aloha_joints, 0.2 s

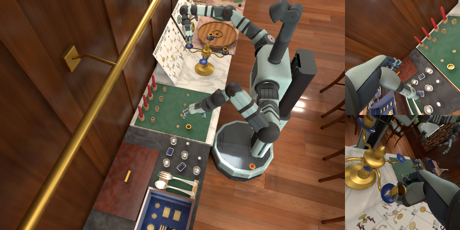R joints 117 31 19 44 -10 -97 -116, 552 -327 239, 0 0 -100, -40 92 0, 24, tips 12 20 104, 20 56 105, 5 57 105, -8 36 47. L joints 170 70 47 115 84 -11 -50, 424 369 355, 0 0 -100, -100 -1 0, 81, tips 13 10 103, 18 -89 104, 3 -89 105, -11 -90 102. Torso joints 717. Base. Camera 388 1034 1344, 12 -55 -83, -98 -19 -2
[2.973, 1.229, 0.827, 2.001, 1.458, -0.197, -0.875, 1.00, 0.013, 0.010, 0.103, 0.018, -0.089, 0.104, 0.003, -0.089, 0.105, -0.011, -0.090, 0.102, 2.041, 0.534, 0.328, 0.772, -0.173, -1.686, -2.024, 0.29, 0.012, 0.020, 0.104, 0.020, 0.056, 0.105, 0.005, 0.057, 0.105, -0.008, 0.036, 0.047, 0.717, 0.000, 0.000, 0.000]

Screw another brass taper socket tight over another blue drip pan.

[2.974, 1.229, 0.827, 2.002, 1.458, -0.197, -0.875, 1.00, 0.013, 0.010, 0.103, 0.018, -0.089, 0.104, 0.003, -0.089, 0.105, -0.011, -0.090, 0.102, 2.046, 0.535, 0.325, 0.780, -0.174, -1.682, -2.023, 0.11, 0.013, 0.031, 0.102, 0.019, 0.050, 0.104, 0.005, 0.052, 0.103, -0.008, 0.036, 0.047, 0.717, 0.000, 0.000, 0.000]
